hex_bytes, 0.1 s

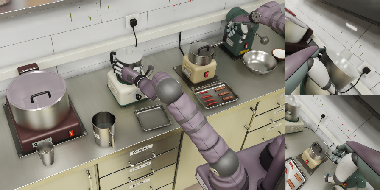R 507 1069 1530, -6 100 7, -68 -9 73, 49, tips 15 10 140, 21 74 141, 4 74 141, -12 74 136, -27 77 121. L -29 1171 1441, 2 20 98, 99 14 -4, 114, tips 1 16 138, 22 -119 135, 2 -114 137, -18 -111 132, -31 -101 121. Camera 1399, 2 70 72, 100 -3 0

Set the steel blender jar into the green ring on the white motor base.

80080080080080080091D8008008008008008008008008008008008008008008007F780380580080080016481F86C7F77FA7C87F07F47C07F97F07AA7F97ED7AF7EC
